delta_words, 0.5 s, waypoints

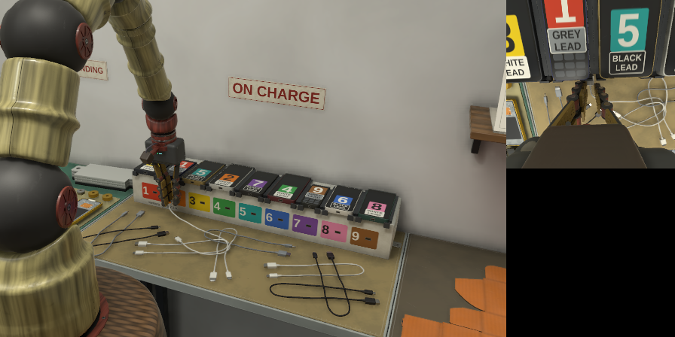R -206 617 1197, 5 99 11, 93 0 -37, 15. Base. Camera 682, 1 40 92, 100 -3 0

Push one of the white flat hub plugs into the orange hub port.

R right 4 up 3 away 10 tipaway 0 close 15 B500500500
